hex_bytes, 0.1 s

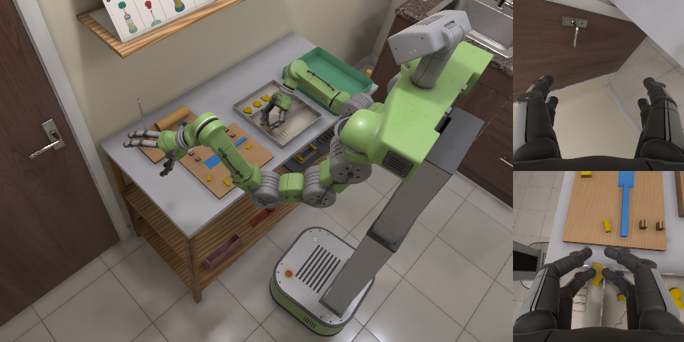R 155 1254 1156, -38 79 -48, -79 0 61, 17, tips 18 -16 146, 18 16 147, -18 12 147, -18 -12 148. L -256 971 743, -76 65 11, 63 76 -13, 126, tips 18 74 147, 18 -74 147, -18 -74 147, -18 74 147. Base. Camera 2190, 6 81 58, 100 -8 0

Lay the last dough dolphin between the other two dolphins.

7B88337E076F7FD8AEDD7800800800800800800800800800800800800800800800800800800000800800800800800800800800800800800800800800800
